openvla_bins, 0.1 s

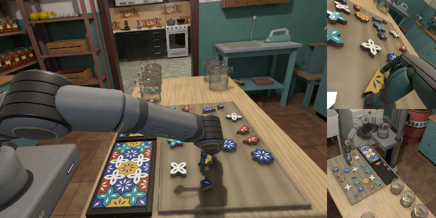R 138 155 610, -7 82 57, 62 -41 67, 35, tips 13 6 104, 13 72 106, 6 36 62. Base. Camera 1223, -8 -89 -44

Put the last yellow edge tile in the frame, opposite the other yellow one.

128 128 128 128 128 128 91 128 130 128 128 126 128 128 128 128 128 128 128
